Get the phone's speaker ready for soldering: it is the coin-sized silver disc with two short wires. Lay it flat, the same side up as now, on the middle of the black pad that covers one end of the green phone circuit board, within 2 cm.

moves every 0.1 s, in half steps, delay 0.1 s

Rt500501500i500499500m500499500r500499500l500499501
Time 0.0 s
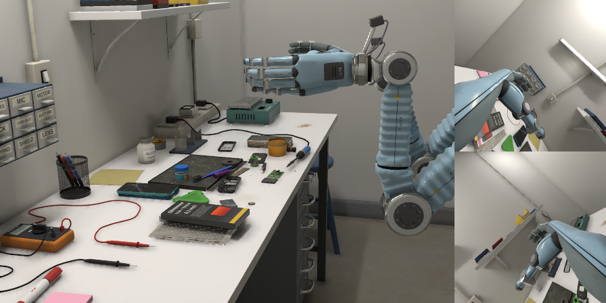C515 R551540649403497476477482596108t516523626i525655627m507655627r489656622l472656603e637616635 L525532550450502587586496550108t516477626i525345627m507345627r489344622l472344603e589606525

R498506492502500496500t500508502i500488500m500488500r500488500l501493503
R493514480506498489500t500510502l500491503
R485530460510496481500t500511500i500488500m500488500r500488500l500489501
R476546439515494472500t500510499i500488500m500488500r500488500l500489500e492498493
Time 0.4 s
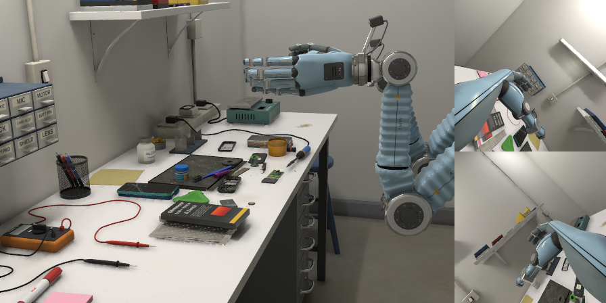C515 R550544645403505475474480595095t516532628i525643627m506643627r489644622l473646607e637616634 L525532550450502587586496550108t516477626i525345627m507345627r489344622l472344603e589606525

R469556426515492467500t500511499i500488500m500488500r500488500l500489500e488496489
R469558424516492466500t500507500i500488500m500488500r500488500l500489500e484496484
R469560424518492467500i500488500m500488500r500488500l500489499e480492487
R467560423518492467500t500505499i500488500m500488500r500488500l500489499e475484500
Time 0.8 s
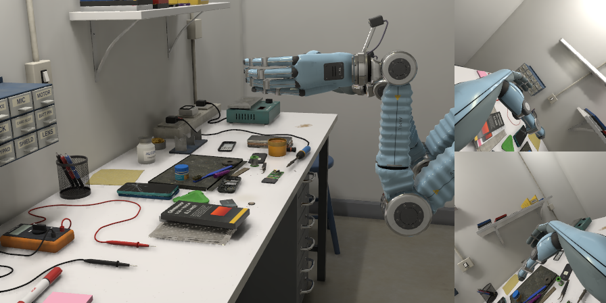C515 R544556630408529473465477591073t516541628i525630627m506630627r489631622l473633607e634615632 L525532550450502587586496550108t516477626i525345627m507345627r489344622l472344603e589606525

R468562426516492466500t500508500i500488500m500488500r500488500l500489500e470480502
R467562427516492466500t500512500i500488500m500488500r500488500l500488500e468482487
R464562428515492467500t500511500i500490500m500490500r500495500l500495500e464476492
R464564428515492467500t500512499i500495500m500495500r500495500l500495500e460472494
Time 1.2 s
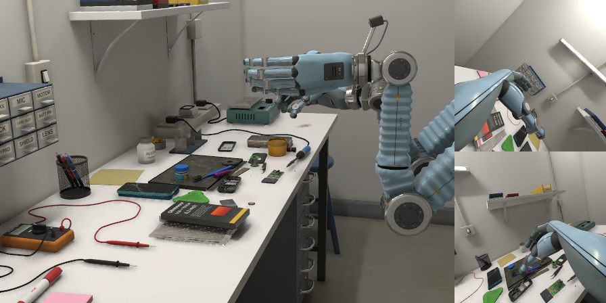C515 R535573612422557474453476585045t516552628i525613627m506613627r489615622l473617606e626610630 L525532550450502586586496550108t516477626i525345627m507345627r489344622l472344603e589606525

R464566433518492467500t500512499i500497500m500497500r500496500l500496500e463476480
R464568433518492467500t500512499e467482464
R462570436516492466500t500500501i500498500m500498500r500498500e470482459
R459574441516492466500t500501500i500497500m500498500e472480460
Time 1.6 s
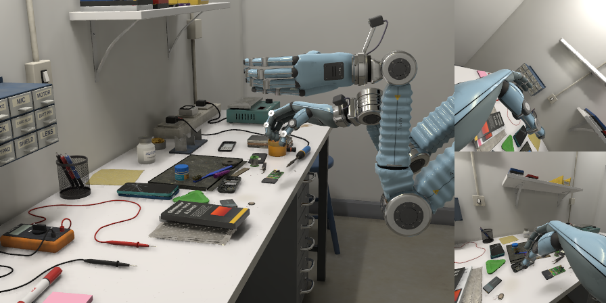C515 R528590597441578479443478579030t516565627i525610627m506611627r489611622l473614606e618606623 L525532550450502586586496550108t516477626i525345627m507345627r489344622l472344603e589606525

R467562457513492473500t500500499i500499500m500499500
R478542474509494480500t500505499i500499500
R488522489507496488500t500506499i500498499m500499499 L502498501
R493510496503498495500t500503500i500501500m500501500
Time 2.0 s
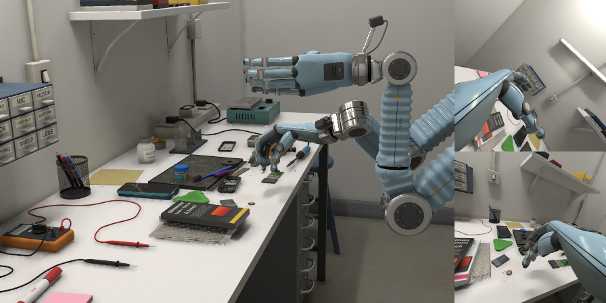C515 R523600591456588484437482575026t516566627i525608627m506609627r489611622l473614606e614603618 L525532550450502587586496550108t516477626i525345627m507345627r489344622l472344603e589606525

Ri500502500
R500500500
hold
hold
R500500500501500498500
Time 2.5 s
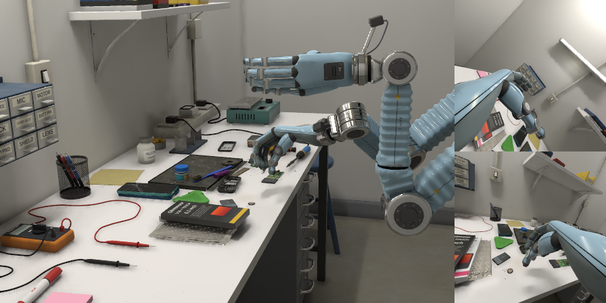C515 R522601591456588484436482575026t516568627i525610627m506610627r489611622l473614606e614603618 L525532550450502587586496550108t516477626i525345627m507345627r489344622l472344603e589606525

R494506499501500494500
R486512497502500488500
R478520495506500481500
R474528493510500473500
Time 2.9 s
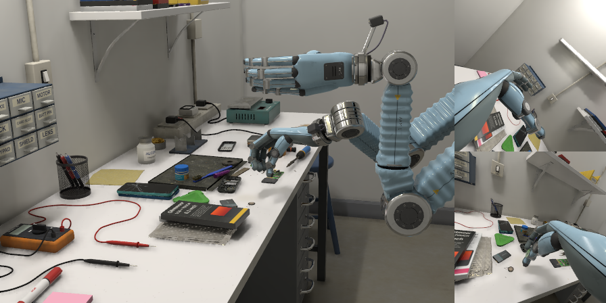C515 R520603590462592486435485575026t516568627i525610627m506610627r489611622l473614606e613601616 L525532550450502587586496550108t516477626i525345627m507345627r489344622l472344603e589606525

R474532493509500471500
R476534494509500471500
R481536494509500471500e469456481
R486536497508500473500e470452488
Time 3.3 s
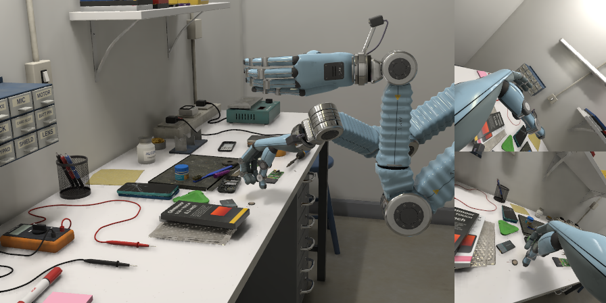C515 R515612589487599493433496574026t516568627i525610627m506610627r489611622l473614606e605591609 L525532550450502586586496550108t516477626i525345627m507345627r489344622l472344603e589606525

R491526500505500478500e481462490
R496512500503498486500e486472492
R498506499502498492500e491484500
hold
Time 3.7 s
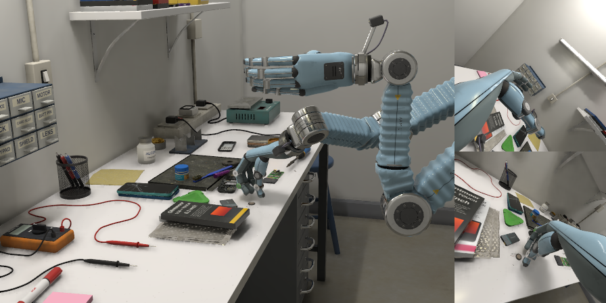C515 R514617589500600497432502574026t516568627i525610627m506610627r489611622l473614606e601584607 L525532550450502587586496550108t516477626i525345627m507345627r489344622l472344603e589606525

hold
hold
hold
hold
R493502492t500503501r500498500l500498500e494484494
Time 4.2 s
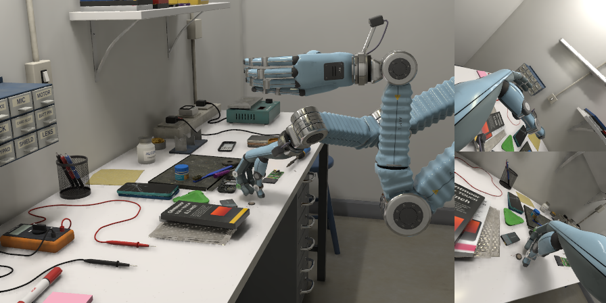C515 R514617589500600496432502573026t516568627i525610627m506610627r489611622l473614606e601584607 L525532550450502587586496550108t516477626i525345627m507345627r489344622l472344603e589606525

R487504486t500504500i500498500m500499500e489474487
R488506489t500501501m500498500e491480488
R494508494t500501500i500499500m500499500e494490494
R498506499t499498501i500499500m500499500e496494500
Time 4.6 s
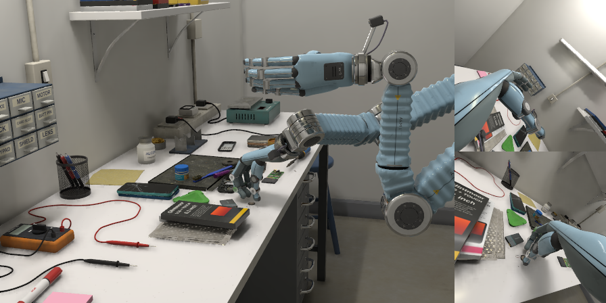C515 R512618587500600497432502574022t516570627i525609627m506609627r489609622l473612606e600580605 L525532550450502587586496550108t516477626i525345627m507345627r489344622l472344603e589606525

R500504500t499497501e496494503
Rt500499501e497498501
hold
hold
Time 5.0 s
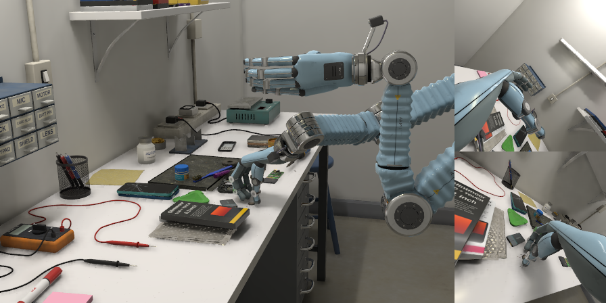C515 R512619587500600496432502574022t516570628i525608627m506609627r489609622l473612606e599579606 L525532550450502587586496550108t516477626i525345627m507345627r489344622l472344603e589606525

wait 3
R502500501
R502502501e495496504
R500502500500502500500e495490504
R500502500e496490503
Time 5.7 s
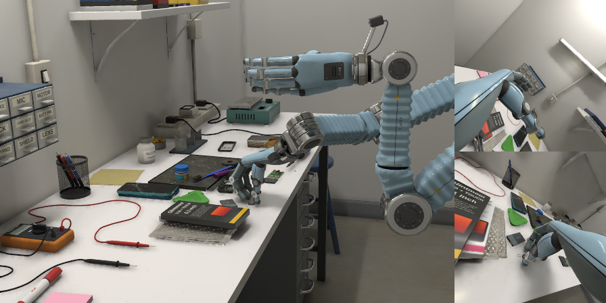C515 R512619587500600496432502574022t516570628i525608627m506609627r489609622l473612606e599579606 L525532550450502587586496550108t516477626i525345627m507345627r489344622l472344603e589606525

hold
R501502503
hold
R500502500
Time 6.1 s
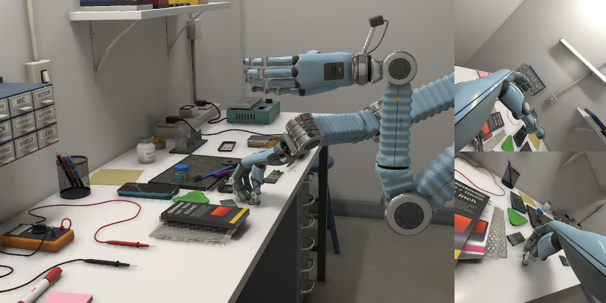C515 R512620587500600496433502574022t516570628i525608627m506609627r489609622l473612606e598578607 L525532550450502587586496550108t516477626i525345627m507345627r489344622l472344603e589606525

R501502498
hold
R502502501
R502502501
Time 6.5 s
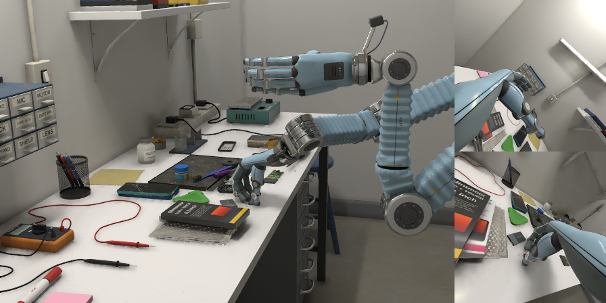C515 R512620587500600496433502574022t516570628i525608627m506609627r489609622l473612606e598578606 L525532550450502587586496550108t516477626i525345627m507345627r489344622l472344603e589606525

R500502500
R500504500
hold
R500500500t500501500
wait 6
R502502501t500504498i500495500m500495500r500495500l500495500
hold
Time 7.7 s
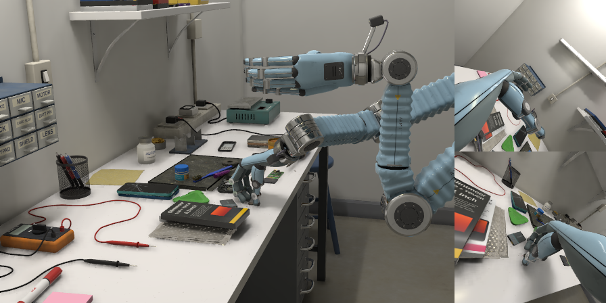C515 R512621587500600496433503574021t516571628i525607627m506608627r489608623l473611606e599578606 L525532550450502587586496550108t516477626i525345627m507345627r489344622l472344603e589606525

Rt500504498i500495500m500495500r500495500l500495500
Ri500495500m500495500r500495500l500495500
R500500500t500508499i500495500m500495500r500495500l500495500
Ri500495500m500495500r500495500l500495500
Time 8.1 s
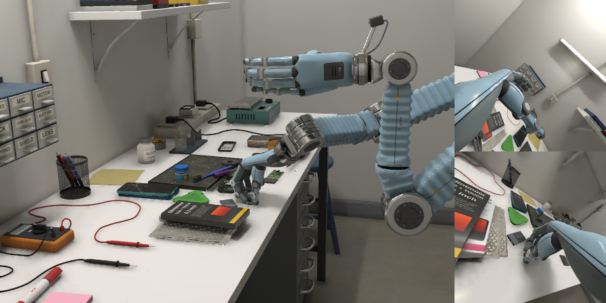C515 R512621587500600496433502574010t516575626i525601627m506602627r489602623l473605606e599578606 L525532550450502587586496550108t516477626i525345627m507345627r489344622l472344603e589606525

Rt500502500i500495500m501500500r500495500l500495500
Rt500492501i500495500m500500499r500495500l500495500
Rt500496501i499500500m500499500r500495500l500496500
Rt500504499i499500500
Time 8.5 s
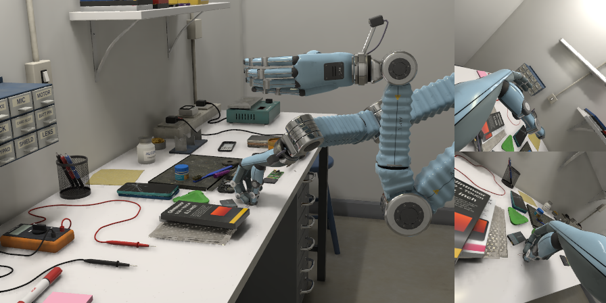C515 R512621587500600496433502574005t516576627i525595627m507601627r489596623l473599606e599578606 L525532550450502587586496550108t516477626i525345627m507345627r489344622l472344603e589606525

Rt501510498i500500499m500497500
Ri500498499
Rl500499500
hold
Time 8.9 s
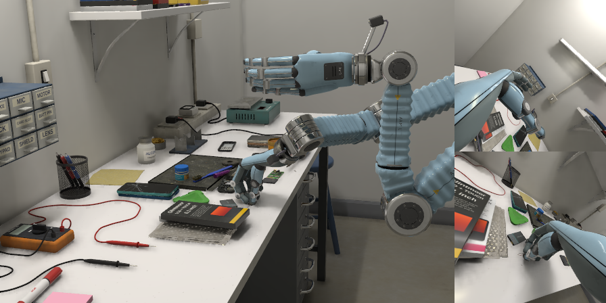C515 R512621587500600496433502574000t516581626i525597627m507599627r489594622l473596606e599578606 L525532550450502587586496550108t516477626i525345627m507345627r489344622l472344603e589606525

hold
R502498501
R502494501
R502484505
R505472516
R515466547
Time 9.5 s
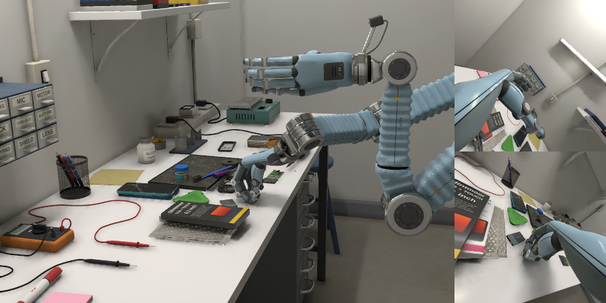C515 R512618588500600497433502574000t517581626i525597627m507599627r489594622l473596606e598578609 L525532550450502587586496550108t516477626i525345627m507345627r489344622l472344603e589606525

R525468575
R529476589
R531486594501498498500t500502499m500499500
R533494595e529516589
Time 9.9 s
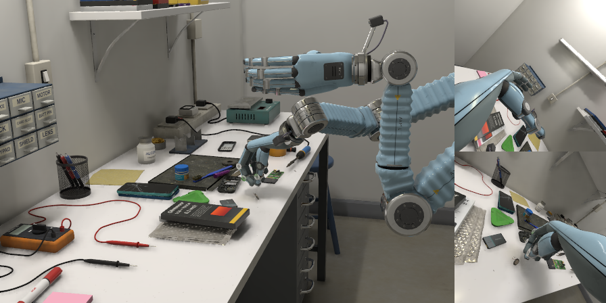C515 R517613601499600496433502574000t517584625i524596627m507598627r489594622l473596606e601581622 L525532550450502587587496550108t516477626i525345627m507345627r489344622l472344603e589606525

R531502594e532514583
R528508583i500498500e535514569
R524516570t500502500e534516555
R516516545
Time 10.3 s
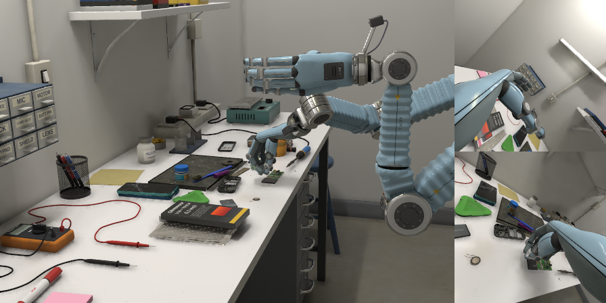C515 R524613623500600497432502573000t517584625i525595627m507597627r489594622l473596606e610586643 L525532550450502587587496550108t516477626i525345627m507345627r489344622l472344603e589606525

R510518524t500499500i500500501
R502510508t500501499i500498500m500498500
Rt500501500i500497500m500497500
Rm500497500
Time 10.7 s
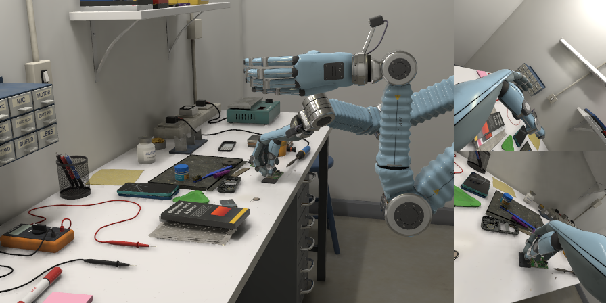C515 R526616628500600497432502573000t516583625i525595627m507596627r489594622l473596606e612587645 L525532550450502587586496550108t516477626i525345627m507345627r489344622l472344603e589606525

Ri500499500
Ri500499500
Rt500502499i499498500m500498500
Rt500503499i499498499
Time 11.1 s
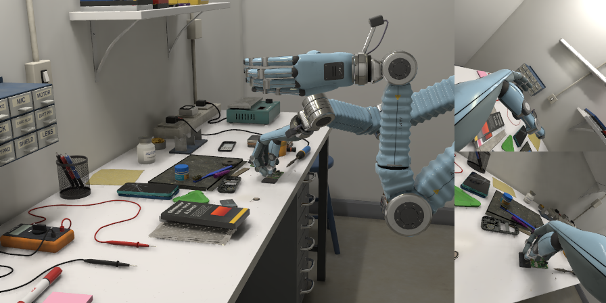C515 R526616628500600497432502573000t516583625i525594628m507594627r489594622l473596606e612587645 L525532550450502587586496550108t516477626i525345627m507345627r489344622l472344603e589606525

R499492493t500501500i500499500m499500500r500502500l500502500
R496480482t500495501i500506500m500507500r500508500l499508501
R491476461t500489502i502513500m500509500r500515500l500512501
R486480438t500486501i501514500m500515500r500515500l500512500
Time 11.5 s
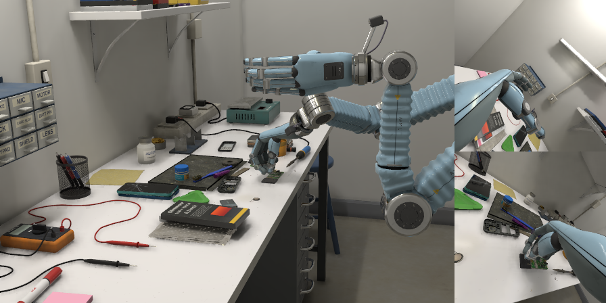C515 R525613623500600497432502573003t516580626i525599628m506599627r489601623l472603607e609586642 L525532550450502587586496550108t516477626i525345627m507345627r489344622l472344603e589606525

R480486423i500511500m500511500l500510499
R479494418t500492501
R480506419t500498501e474486436
R482516420e479488434
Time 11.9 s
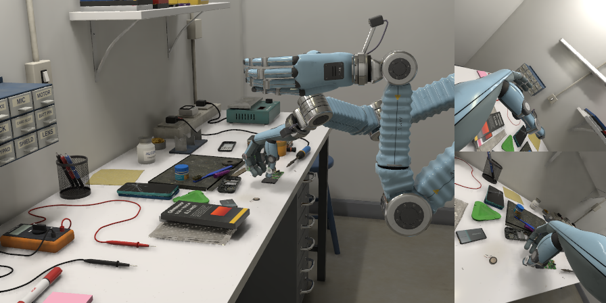C515 R520612606500600497432502573026t516568627i525610628m506610628r489611623l472613606e602583628 L525532550450502586586496550108t516477626i525345627m507345627r489344622l472344603e589606525

R485520435499500502500t500501500e487494445
R492518464
R498516487t500501498
R499510497t500500499
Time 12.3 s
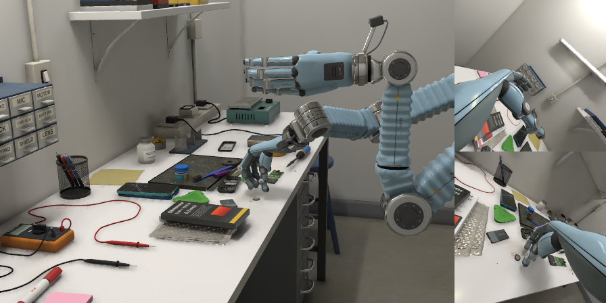C515 R518616597500600497432502574026t516568628i525610628m506610628r489611623l472613606e600582620 L525532550450502586586496550108t516477626i525345627m507345627r489344622l472344603e589606525

hold
R501500498
hold
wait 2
R492502493t500502501i500499500r500498500l500499500
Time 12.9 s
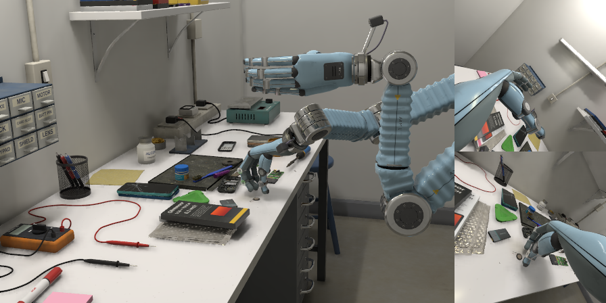C515 R517617596500600497432502573026t516568627i525610628m506610628r489611623l472613606e601582619 L525532550450502587586496550108t516477626i525345627m507345627r489344622l472344603e589606525

R486504488t500504500i499498500m500499500
R489506487t500501501i500498500m500498500
R495508493t500500501
R498508499
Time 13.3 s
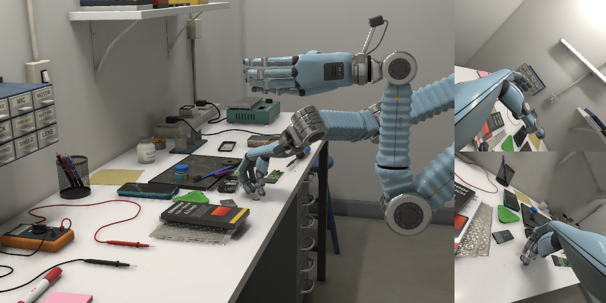C515 R515618594500600497432502573022t516570627i525608628m506609628r489609623l472612606e600581616 L525532550450502587586496550108t516477626i525345627m507345627r489344622l472344603e589606525

R500506500t500498501
Rt500500501
hold
hold
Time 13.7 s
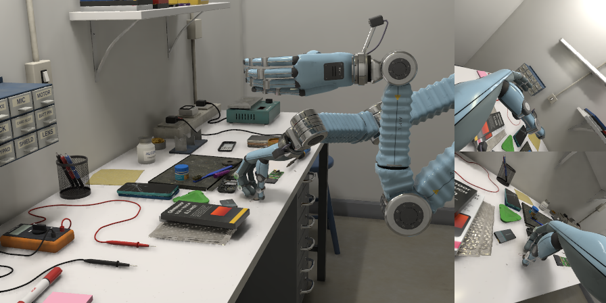C515 R515619594500600497432502573022t516570629i525608628m506608628r489609623l472612606e600582616 L525532550450502587586496550108t516477626i525345627m507345627r489344622l472344603e589606525

Rt500501500
R502500501500502500500t500501500
R502502501
R500502500t500499500
R500502500
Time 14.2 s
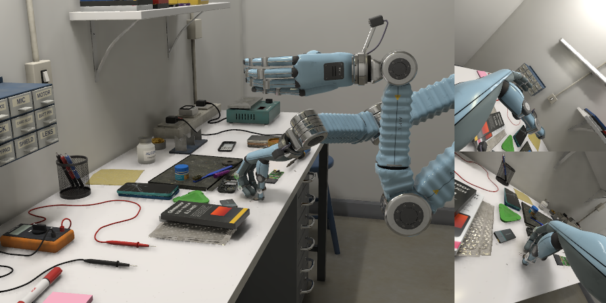C515 R515620594500600496433502574021t516571629i525608628m506608628r489609623l472612606e600582615 L525532550450502587586496550108t516477626i525345627m507345627r489344622l472344603e589606525

R500502500
hold
R502502501
R502502501
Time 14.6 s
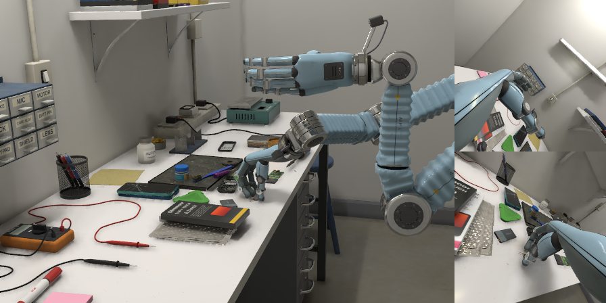C515 R515620594500600497433502574022t516570629i525608628m506608628r489609623l472612606e600582615 L525532550450502587586496550108t516477626i525345627m507345627r489344622l472344603e589606525

R500502500
R500502500
hold
R500504500
hold
R500500500
hold
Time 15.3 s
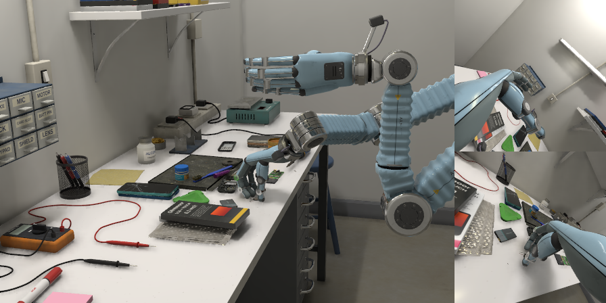C515 R515620594500600496433503574022t516570629i525608628m506608628r489609623l472612606e600582615 L525532550450502587586496550108t516477626i525345627m507345627r489344622l472344603e589606525

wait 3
Rt500501500
hold
hold
Rt500515496i500494500m500495500r500495500l501495500
hold
Ri500494500m500495500r500495500l500495500
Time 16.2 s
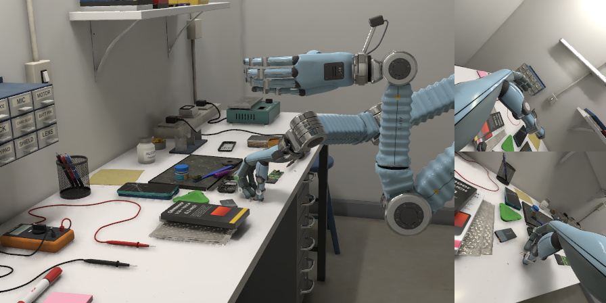C515 R515621594500600496433502574008t516580626i525604628m506605628r489606623l473609606e600582615 L525532550450502587586496550108t516477626i525345627m507345627r489344622l472344603e589606525

Ri500494500m500495500r500495500l500495500
Ri500494500m500501500r500495500l500495500
Ri500494500m500502500r500495500l500495500
Rt500497501i499499499m500499499r500493500l500493500
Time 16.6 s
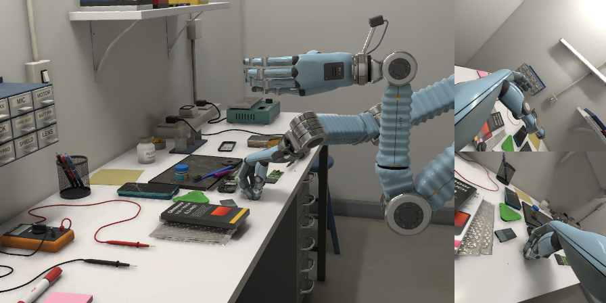C515 R515621594500600497433502574000t516584625i526599628m506603628r489601623l473604606e600582615 L525532550450502587586496550108t516477626i525345627m507345627r489344622l472344603e589606525

Rt501499500i499498499
Rt501502499i499498498m500496499
hold
hold
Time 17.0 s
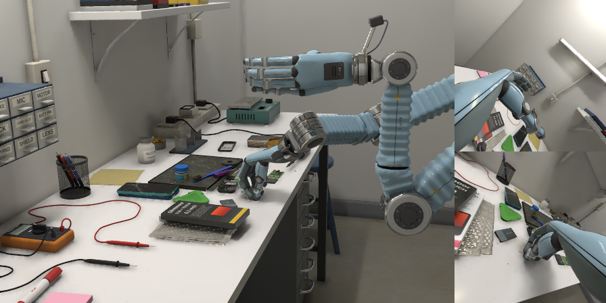C515 R515621594500600497433502574000t516583625i525598627m506600627r489594623l472598606e600582615 L525532550450502587586496550108t516477626i525345627m507345627r489344622l472344603e589606525

hold
hold
Rt500502500i500498500
hold
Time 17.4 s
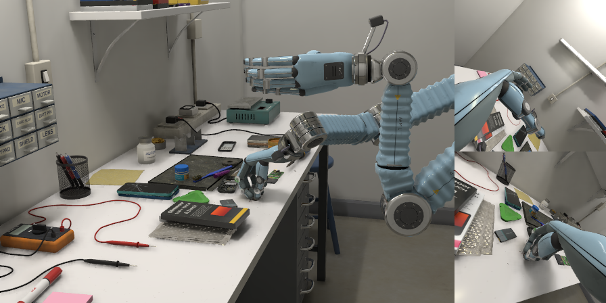C515 R515621594500600496433502574001t516582625i525598627m506600627r489594623l472598606e600582615 L525532550450502587586496550108t516477626i525345627m507345627r489344622l472344603e589606525

hold
Rt500501500
hold
R502496501
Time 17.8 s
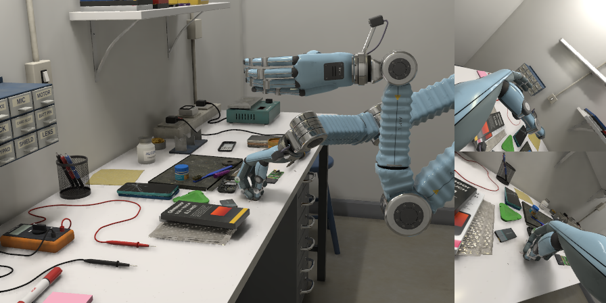C515 R515621594500600497433502574000t516582625i525598627m506600627r489594623l472598606e600582615 L525532550450502587586496550108t516477626i525345627m507345627r489344622l472344603e589606525

R502492501
R503484504
R507476517
R514470542
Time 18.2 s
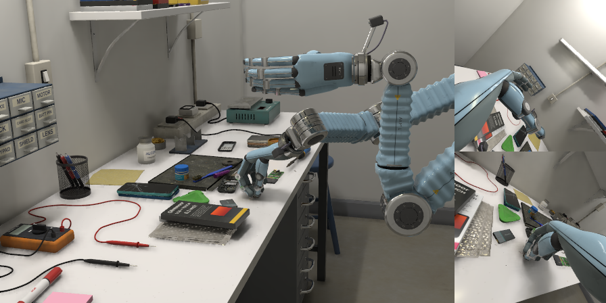C515 R516617596500600497433502574000t516582625i525598627m506600627r489594623l472598606e600582617 L525532550450502587586496550108t516477626i525345627m507345627r489344622l472344603e589606525

R520470563
R523478574t501502499
R523488579i499498499
R523498579500498500500t501503499
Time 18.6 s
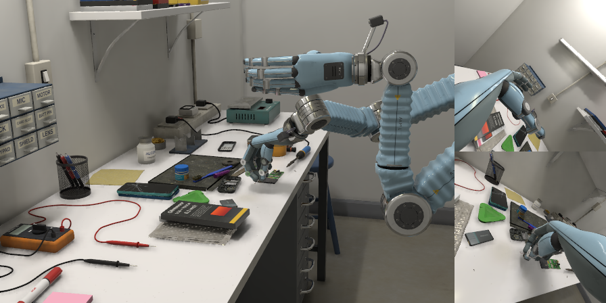C515 R520613611499600496433502574000t516582625i525598627m506600627r489594623l472598606e604584631 L525532550450502587587496550108t516477626i525345627m507345627r489344622l472344603e589606525

R524502577e529510568
R522508569e528506558
R516514554
R510516533
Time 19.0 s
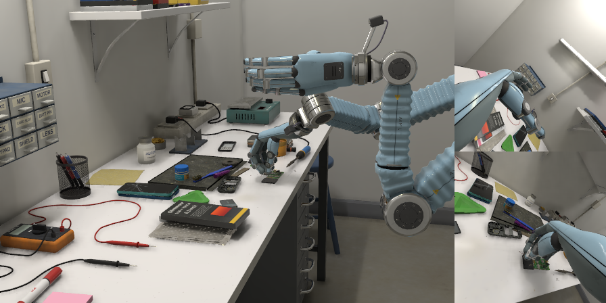C515 R525614626499600496432502573000t516582625i525598627m506600627r489594623l472598606e611587644 L525532550450502587587496550108t516477626i525345627m507345627r489344622l472344603e589606525

R506512515501500498500
R503506504
R502502501t500501500i500498500
hold
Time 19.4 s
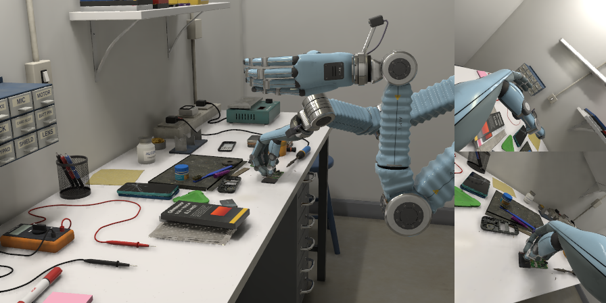C515 R526616628500600497432502573000t516582625i525598627m506600627r489594623l472598606e612587645 L525532550450502587586496550108t516477626i525345627m507345627r489344622l472344603e589606525

hold
R500502500
R500506500t500502499
R503510499
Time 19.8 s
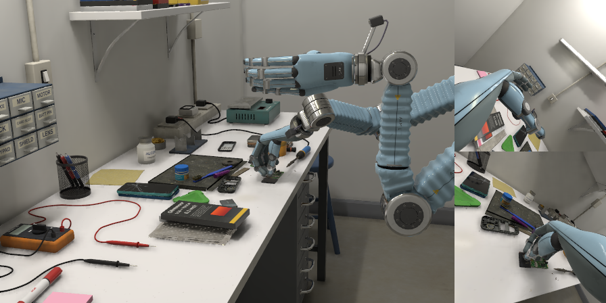C515 R526617628500600497432502573000t516582625i525598627m506600627r489594623l472598606e612588645 L525532550450502587586496550108t516477626i525345627m507345627r489344622l472344603e589606525

R503510499499500502500
R500508500
R500504500
R500502500
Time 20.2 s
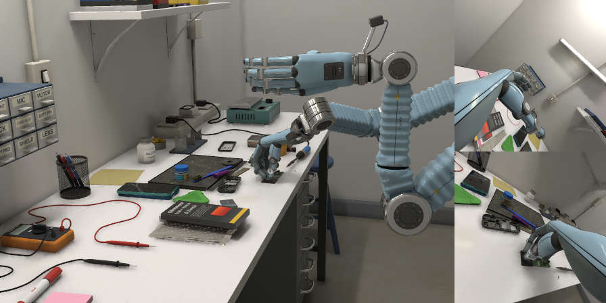C515 R526619628499600496432502573001t516582625i525598628m506600627r489594623l472598606e613589645 L525532550450502587586496550108t516477626i525345627m507345627r489344622l472344603e589606525

hold
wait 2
R501500498t500499500i500500499m500501500r500503500l500502500
Rt500495501i500503500m500503501r500507500l500507500
Rt500490502i500506500m500504501r500510500l500510500
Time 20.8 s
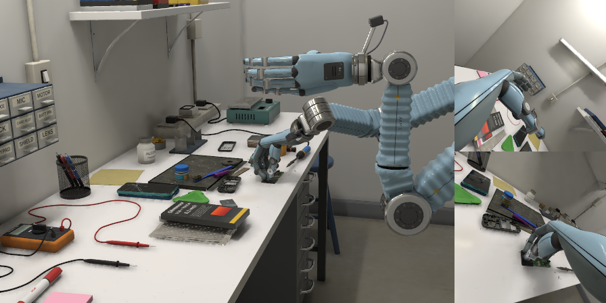C515 R526619628499600496432502573001t516582625i525598627m506601627r489596623l473598606e613589645 L525532550450502587586496550108t516477626i525345627m507345627r489344622l472344603e589606525

R502500501t500493501
hold
hold
R500498500500502500500
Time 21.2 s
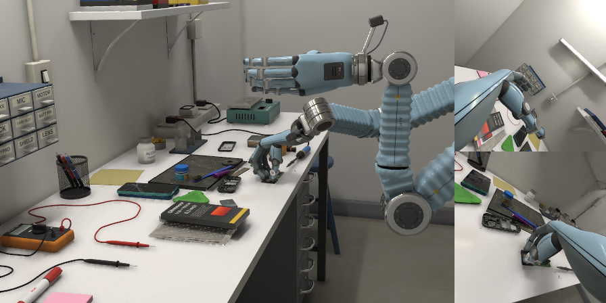C515 R526619628499600496432502573013t516574626i525604627m506604627r489605623l472607606e613589645 L525532550450502587586496550108t516477626i525345627m507345627r489344622l472344603e589606525

R503500499
R503498499
hold
R500494500
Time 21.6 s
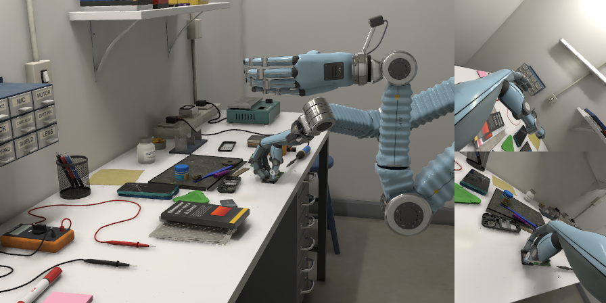C515 R526619628499600496433502574014t516574626i525604627m506604627r489605623l472608606e613589645 L525532550450502587586496550108t516477626i525345627m507345627r489344622l472344603e589606525

R500488500t500497501i500505500m500506500r500506500l500505500
R503480499500500504500t500494501i500506500l500506500
R506474501501500512500t500496502i500505500
R513466505498500520500t501491501i500512500m500511500r500512500l500511500
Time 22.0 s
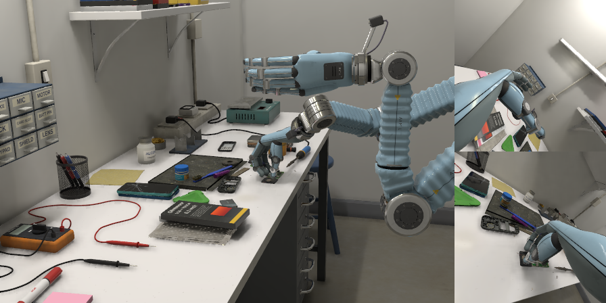C515 R526616628497600496433500574022t516571627i525609627m506609628r489610623l472612606e613589646 L525532550450502587586496550108t516477626i525345627m507345627r489344622l472344603e589606525

R520458509497500526500t500489500m500510500l500510500
R527456510497500530500t500492500
R533460511497502530500t500495499e539512537
R538466514498502529500t500499498l500501500
